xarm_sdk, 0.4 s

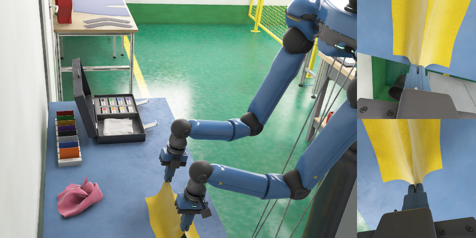R 562 -112 93, 15 -1 -99, 99 1 15, 2. L 559 148 93, 14 1 -99, -99 -1 -14, 2. Base. Camera 893 1138 1102, -23 -83 -50, -97 23 8
right.set_servo_cartesian([561.9, -112.3, 93.4, 171.6, 0.4, 90.4])
right.set_gripper_position(19)
left.set_servo_cartesian([559.0, 147.7, 93.3, -171.7, 0.3, -89.5])
left.set_gripper_position(19)
base.move(0.0, 0.0, 0.0)

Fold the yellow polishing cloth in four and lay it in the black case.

right.set_servo_cartesian([537.3, -104.0, 138.6, 163.9, -1.3, 84.5])
right.set_gripper_position(33)
left.set_servo_cartesian([563.1, 154.7, 138.4, -164.5, -1.3, -96.1])
left.set_gripper_position(33)
base.move(0.1, -0.2, 0.0)
